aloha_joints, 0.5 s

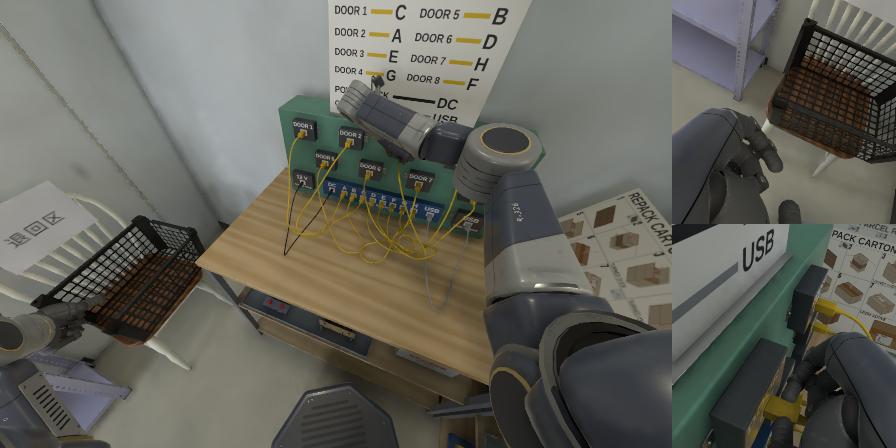R joints 13 99 -97 41 55 -108 145, 669 -301 291, 40 -25 -88, -45 -89 5, 4, tips 16 33 107, 18 60 109, 6 45 63, -10 42 56, -22 42 51. L joints 94 24 -51 120 21 -94 89, 391 471 173, 71 -23 -66, 10 -91 41, 14, tips 17 -27 107, 17 -68 108, 7 -43 74, -10 -40 66, -22 -39 59. Torso joints 608. Base. Head -9 48. Camera 111 -12 648, 66 -11 -74, -16 -99 0
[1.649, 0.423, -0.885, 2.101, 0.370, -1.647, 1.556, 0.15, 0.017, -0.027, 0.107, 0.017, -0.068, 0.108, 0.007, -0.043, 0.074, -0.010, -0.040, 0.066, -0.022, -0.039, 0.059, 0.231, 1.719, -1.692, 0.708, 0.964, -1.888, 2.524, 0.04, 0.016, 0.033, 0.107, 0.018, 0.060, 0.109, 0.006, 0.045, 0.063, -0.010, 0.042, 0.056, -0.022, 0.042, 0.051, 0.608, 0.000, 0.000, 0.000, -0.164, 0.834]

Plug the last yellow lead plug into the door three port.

[1.649, 0.423, -0.884, 2.102, 0.370, -1.648, 1.556, 0.14, 0.017, -0.026, 0.107, 0.017, -0.068, 0.108, 0.007, -0.043, 0.074, -0.010, -0.040, 0.065, -0.021, -0.039, 0.059, 0.233, 1.719, -1.691, 0.714, 0.965, -1.892, 2.528, 0.09, 0.016, 0.029, 0.107, 0.018, 0.064, 0.109, 0.006, 0.045, 0.063, -0.011, 0.042, 0.057, -0.021, 0.042, 0.051, 0.608, 0.000, 0.000, 0.000, -0.167, 0.834]
